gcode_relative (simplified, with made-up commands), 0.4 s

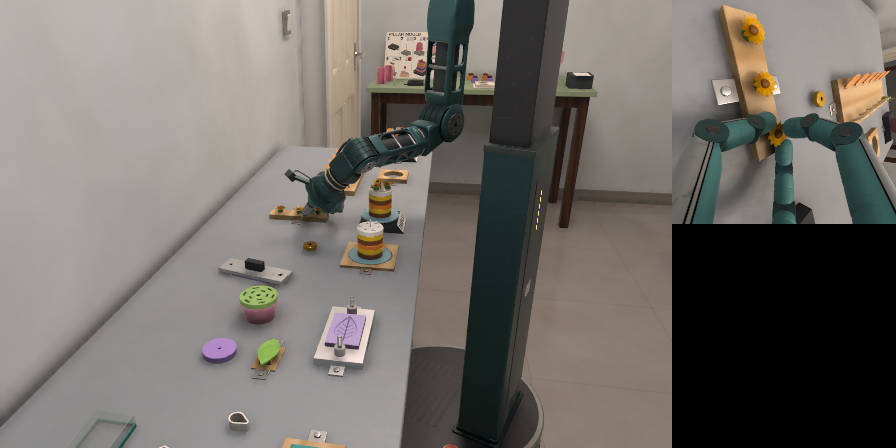R 325 185 40, 59 -52 -62, -35 -85 39, 15, tips 0 -18 152, 7 4 148, -18 11 152. Base. Camera -411 1268 560, 49 -78 -40, -85 -53 -1

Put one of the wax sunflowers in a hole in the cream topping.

G91 G1 X-0.3 Y0.3 Z30.5 A0.0 B0.0 C0.0 S0.1
